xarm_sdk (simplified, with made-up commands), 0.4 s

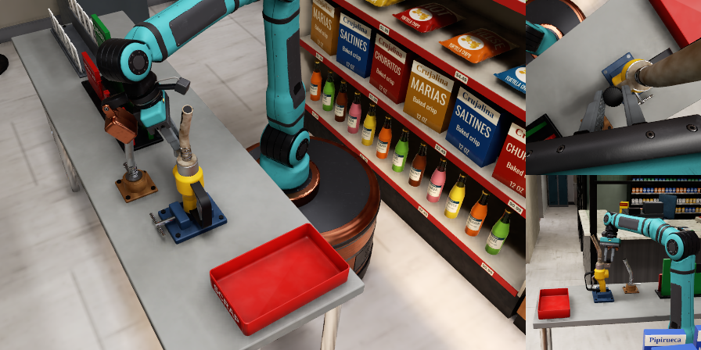R 421 413 1035, -34 2 -94, 5 100 0, 26. Camera 415 1374 1789, -14 -72 -68, -98 20 -1
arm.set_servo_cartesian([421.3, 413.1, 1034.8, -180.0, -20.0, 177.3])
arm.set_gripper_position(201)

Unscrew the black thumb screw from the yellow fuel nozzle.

arm.set_servo_cartesian([419.8, 413.0, 1036.5, -179.9, -20.6, 175.2])
arm.set_gripper_position(124)
